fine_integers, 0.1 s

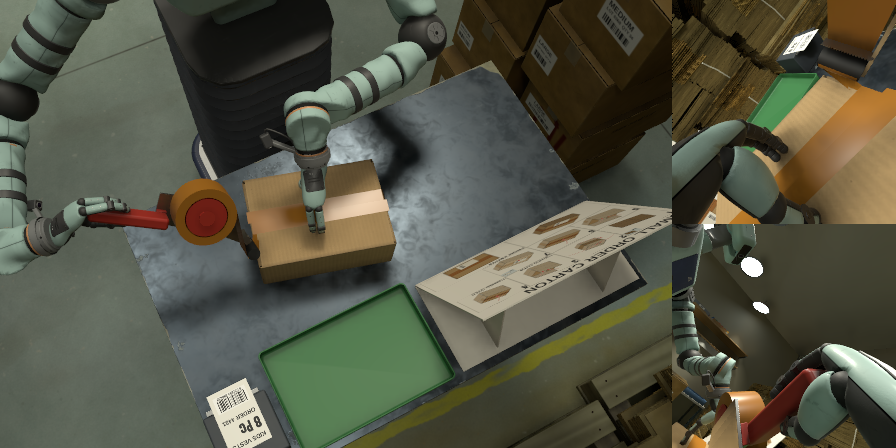R 364 -380 1056, 14 91 -40, 14 38 92, 10, tips -7 26 100, 17 44 102, 5 54 104. L 456 -69 916, 1 0 -100, -96 27 -1, 64, tips 13 -1 104, 18 -77 105, 4 -77 105. Base. Camera 912 -281 2092, -32 19 -93, 46 89 2
36449,-38038,105575,3096,25725,17048,962,-702,2649,9991,1717,4373,10188,467,5370,10444,45591,-6942,91598,-18863,24980,-154,6365,1276,-109,10407,1804,-7748,10524,358,-7720,10519,0,0,0

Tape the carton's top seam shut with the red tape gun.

36566,-38057,105616,3025,25568,17331,22,1420,5897,8697,1743,3769,9969,417,4242,9931,45560,-6958,90745,-18865,25052,-63,6565,1309,-173,10440,1810,-7754,10521,451,-8313,10617,-5,-6,-1
